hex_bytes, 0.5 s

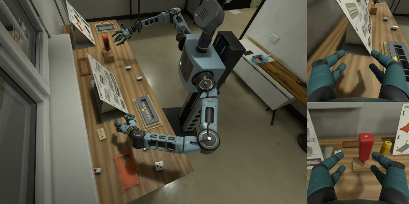R -254 730 1133, -84 46 -29, -33 1 94, 63, tips 19 -40 131, 19 40 131, -19 40 131, -19 -40 131. L -110 783 410, -45 53 72, 85 0 53, 57, tips 19 37 131, 19 -37 131, -19 -38 131, -19 37 131. Base. Camera 933, 7 81 58, 100 -9 0

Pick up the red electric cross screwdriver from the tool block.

81789C81F7ED7EB81F6E18008008008008008008008008008008008007FE7F97FC8048087F27CD800800800800800800800800800800800800800800800
